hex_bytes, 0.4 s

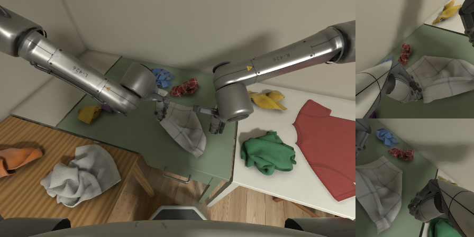R 138 500 312, -6 98 -20, 29 21 93, 0, tips 18 49 132, 27 58 137, 6 49 133, -11 55 131. L -67 500 388, -8 98 -19, -38 -21 -90, 0, tips 17 -40 136, 26 -52 135, 9 -52 136, -12 -52 132. Base. Head 0 53. Camera 1394, 0 80 59, 100 0 0

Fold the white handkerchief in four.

82E7DB8477E37FA802FFF8037CE80380782B8077FD82B801800826800800800800800800800FFF800800800800800800800800800800800800800800800800800
